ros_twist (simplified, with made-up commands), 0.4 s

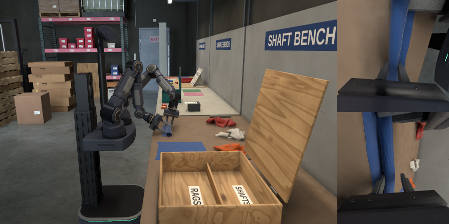R 418 -66 835, 86 -5 -51, 52 9 85, 43. L 424 76 821, -22 0 -98, -98 -1 22, 26. Base. Camera 411 -1818 1374, 1 97 -23, 100 -1 -1

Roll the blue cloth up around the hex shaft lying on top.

right_twist: {linear: {x: -0.007, y: -0.003, z: -0.002}, angular: {x: 0.18, y: 0.62, z: -0.05}}
right_gripper: {position: 0.044}
left_twist: {linear: {x: -0.012, y: 0.000, z: -0.001}, angular: {x: 0.06, y: -0.63, z: 0.00}}
left_gripper: {position: 0.000}
cmd_vel: {linear: {x: 0.000, y: 0.000}, angular: {z: 0.000}}
